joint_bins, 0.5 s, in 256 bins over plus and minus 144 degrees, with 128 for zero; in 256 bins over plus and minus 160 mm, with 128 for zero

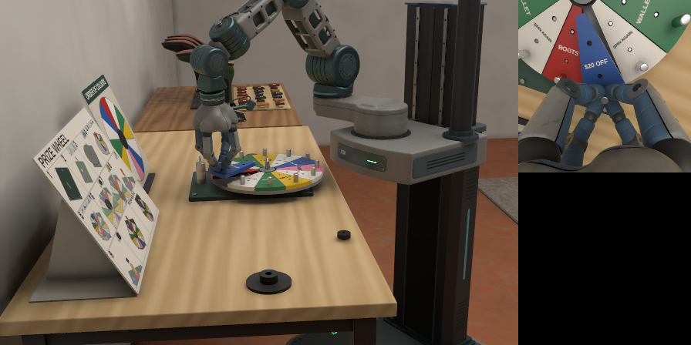R joints 80 -86 30 99 6 56 -32, 470 -145 91, -9 -7 -99, 83 54 -12, 7, tips 0 -13 156, 13 0 157, 0 13 157, -12 0 157. Torso joints 585. Base. Camera 1230 1215 552, -52 -80 -30, -83 55 -3

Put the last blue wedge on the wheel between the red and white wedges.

129 128 127 130 127 128 131 0 128 128 128 128 128 128 128 128 128 128 128 128 128 128 128 128
